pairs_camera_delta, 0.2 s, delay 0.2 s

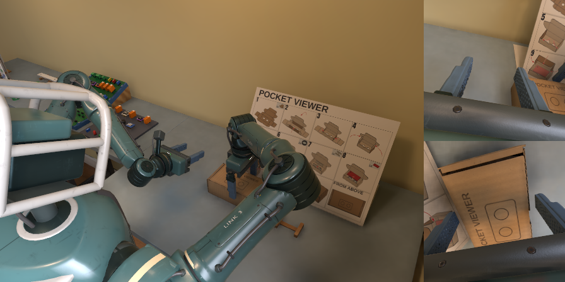R 97 127 967, 7 80 59, -59 51 -62, 110. L -63 30 997, 59 -26 76, 80 33 -50, 60. Base. Camera 744, -7 -80 -60

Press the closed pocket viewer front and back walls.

R: position x=-3 y=-32 z=-24 rotation rx=+0.1 ry=+0.0 rz=+0.0 | L: position x=+0 y=+0 z=+0 rotation rx=+0.0 ry=+0.0 rz=-0.1
